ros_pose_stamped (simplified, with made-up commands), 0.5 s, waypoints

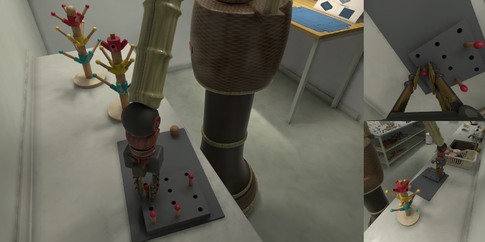R 428 563 63, 5 -2 -100, -94 35 -5, 27. Base. Camera 385 1003 697, -11 -75 -65, -99 15 -1
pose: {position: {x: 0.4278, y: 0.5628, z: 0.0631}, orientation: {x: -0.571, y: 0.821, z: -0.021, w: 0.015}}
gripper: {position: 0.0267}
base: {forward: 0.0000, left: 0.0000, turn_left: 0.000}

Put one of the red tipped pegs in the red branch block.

pose: {position: {x: 0.4278, y: 0.5617, z: 0.0564}, orientation: {x: -0.571, y: 0.821, z: -0.020, w: 0.016}}
gripper: {position: 0.0067}
base: {forward: 0.0000, left: 0.0001, turn_left: 0.000}
